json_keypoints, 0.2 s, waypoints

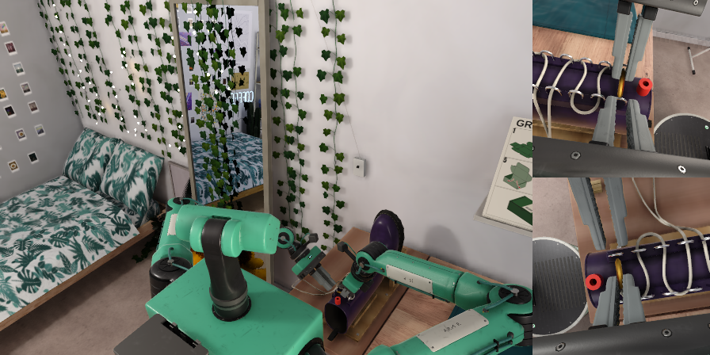R 501 -6 916, 1 41 -91, 100 -1 1, 6. L 499 52 917, 0 -82 -57, -100 0 -1, 13. Base. Camera -308 -469 1903, 63 58 -51, 63 -77 -10
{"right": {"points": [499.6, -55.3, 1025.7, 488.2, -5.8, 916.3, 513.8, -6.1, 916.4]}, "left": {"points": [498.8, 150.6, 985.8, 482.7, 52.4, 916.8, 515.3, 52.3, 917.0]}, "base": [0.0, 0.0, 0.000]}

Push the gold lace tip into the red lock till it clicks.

{"right": {"points": [499.7, -54.6, 1020.5, 490.6, -0.4, 913.3, 510.6, -0.6, 913.3]}, "left": {"points": [499.0, 153.2, 977.7, 483.0, 56.2, 907.1, 515.6, 56.1, 907.3]}, "base": [0.1, 0.0, 0.000]}
